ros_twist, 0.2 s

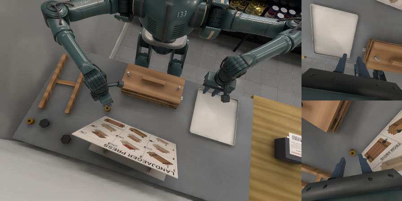R 498 -204 118, -1 0 -100, 75 66 0, 40. L 387 258 201, 0 0 -100, -12 -99 0, 30. Base. Camera 729 18 835, -36 -2 -93, -20 98 6

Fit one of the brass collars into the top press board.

right_twist: {linear: {x: 0.054, y: -0.064, z: -0.015}, angular: {x: -0.01, y: 0.00, z: 0.24}}
right_gripper: {position: 0.040}
left_twist: {linear: {x: 0.000, y: 0.000, z: 0.000}, angular: {x: 0.00, y: 0.00, z: 0.00}}
left_gripper: {position: 0.030}
cmd_vel: {linear: {x: 0.000, y: 0.000}, angular: {z: 0.00}}
